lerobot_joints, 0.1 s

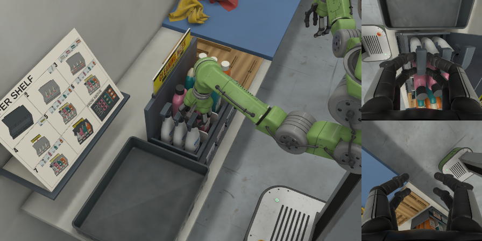R joints 64 -27 79 58 125 141 -73, 250 -538 211, 0 0 -100, -70 71 0, 50, tips 19 -33 146, 18 33 147, -18 33 147, -18 -33 146. L joints -11 -20 76 51 137 121 -34, 524 120 210, 17 -1 -98, 98 -4 17, 14, tips 18 13 146, 18 -17 146, -18 -16 146, -18 14 145. Torso joints 833. Base. Camera 200 914 1311, 26 -55 -79, -91 -42 0
{"right_j1.pos": 63.5, "right_j2.pos": -26.6, "right_j3.pos": 78.7, "right_j4.pos": 57.6, "right_j5.pos": 124.8, "right_j6.pos": 141.5, "right_j7.pos": -73.3, "right_grip.pos": 40, "right_thumb_x.pos": 18.5, "right_thumb_y.pos": -32.8, "right_thumb_z.pos": 146.1, "right_index_x.pos": 18.4, "right_index_y.pos": 33.2, "right_index_z.pos": 146.6, "right_middle_x.pos": -18.4, "right_middle_y.pos": 33.2, "right_middle_z.pos": 146.6, "right_ring_x.pos": -18.4, "right_ring_y.pos": -33.1, "right_ring_z.pos": 146.3, "left_j1.pos": -10.6, "left_j2.pos": -19.6, "left_j3.pos": 76.3, "left_j4.pos": 51.1, "left_j5.pos": 137.2, "left_j6.pos": 120.9, "left_j7.pos": -33.5, "left_grip.pos": 11, "left_thumb_x.pos": 18.4, "left_thumb_y.pos": 13.2, "left_thumb_z.pos": 145.6, "left_index_x.pos": 18.4, "left_index_y.pos": -17.2, "left_index_z.pos": 146.1, "left_middle_x.pos": -18.4, "left_middle_y.pos": -16.5, "left_middle_z.pos": 146.0, "left_ring_x.pos": -18.4, "left_ring_y.pos": 14.1, "left_ring_z.pos": 145.1, "t1.pos": 833.3, "forward.pos": 0.0, "left.pos": 0.0, "turn_left.pos": 0.0}

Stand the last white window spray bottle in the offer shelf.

{"right_j1.pos": 63.4, "right_j2.pos": -26.5, "right_j3.pos": 78.7, "right_j4.pos": 57.6, "right_j5.pos": 124.7, "right_j6.pos": 141.5, "right_j7.pos": -73.2, "right_grip.pos": 40, "right_thumb_x.pos": 18.5, "right_thumb_y.pos": -32.9, "right_thumb_z.pos": 146.1, "right_index_x.pos": 18.4, "right_index_y.pos": 33.3, "right_index_z.pos": 146.5, "right_middle_x.pos": -18.4, "right_middle_y.pos": 33.4, "right_middle_z.pos": 146.5, "right_ring_x.pos": -18.4, "right_ring_y.pos": -33.2, "right_ring_z.pos": 146.2, "left_j1.pos": -10.5, "left_j2.pos": -19.5, "left_j3.pos": 75.9, "left_j4.pos": 51.1, "left_j5.pos": 137.5, "left_j6.pos": 120.6, "left_j7.pos": -33.3, "left_grip.pos": 0, "left_thumb_x.pos": 18.4, "left_thumb_y.pos": 5.2, "left_thumb_z.pos": 142.6, "left_index_x.pos": 18.4, "left_index_y.pos": -3.7, "left_index_z.pos": 140.1, "left_middle_x.pos": -18.4, "left_middle_y.pos": -3.5, "left_middle_z.pos": 140.0, "left_ring_x.pos": -18.4, "left_ring_y.pos": 2.6, "left_ring_z.pos": 140.1, "t1.pos": 833.2, "forward.pos": 0.0, "left.pos": -0.1, "turn_left.pos": 0.0}
